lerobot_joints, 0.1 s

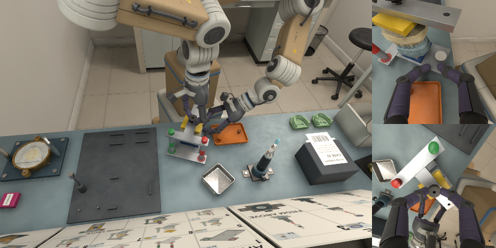R joints 78 17 -109 103 -71 -16 -12, 306 -153 129, 0 0 -100, -99 -12 0, 20, tips 0 -18 146, 0 19 146. L joints 45 -6 -95 34 -37 24 107, 283 -86 26, -22 -73 -64, -96 29 1, 12, tips 0 15 146, 0 -14 146. Torso joints 709. Base. Camera 677 -377 630, -55 30 -78, 44 90 4
{"right_j1.pos": 78.0, "right_j2.pos": 17.1, "right_j3.pos": -108.8, "right_j4.pos": 102.8, "right_j5.pos": -70.6, "right_j6.pos": -16.0, "right_j7.pos": -12.0, "right_grip.pos": 16, "right_thumb_x.pos": 0.0, "right_thumb_y.pos": -18.1, "right_thumb_z.pos": 145.6, "right_index_x.pos": 0.0, "right_index_y.pos": 18.6, "right_index_z.pos": 146.1, "left_j1.pos": 44.7, "left_j2.pos": -5.6, "left_j3.pos": -94.9, "left_j4.pos": 34.5, "left_j5.pos": -36.9, "left_j6.pos": 24.0, "left_j7.pos": 106.7, "left_grip.pos": 10, "left_thumb_x.pos": 0.0, "left_thumb_y.pos": 14.7, "left_thumb_z.pos": 145.9, "left_index_x.pos": 0.0, "left_index_y.pos": -14.1, "left_index_z.pos": 146.4, "t1.pos": 709.1, "forward.pos": 0.0, "left.pos": 0.0, "turn_left.pos": 0.0}

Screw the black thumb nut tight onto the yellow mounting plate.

{"right_j1.pos": 77.5, "right_j2.pos": 17.4, "right_j3.pos": -108.3, "right_j4.pos": 102.7, "right_j5.pos": -70.9, "right_j6.pos": -16.2, "right_j7.pos": 17.0, "right_grip.pos": 4, "right_thumb_x.pos": 0.0, "right_thumb_y.pos": -4.7, "right_thumb_z.pos": 140.6, "right_index_x.pos": 0.0, "right_index_y.pos": -0.6, "right_index_z.pos": 138.2, "left_j1.pos": 44.2, "left_j2.pos": -6.0, "left_j3.pos": -95.3, "left_j4.pos": 33.5, "left_j5.pos": -36.1, "left_j6.pos": 23.6, "left_j7.pos": 106.4, "left_grip.pos": 9, "left_thumb_x.pos": 0.0, "left_thumb_y.pos": 14.0, "left_thumb_z.pos": 145.8, "left_index_x.pos": 0.0, "left_index_y.pos": -14.8, "left_index_z.pos": 146.7, "t1.pos": 708.5, "forward.pos": 0.0, "left.pos": -0.2, "turn_left.pos": 0.0}
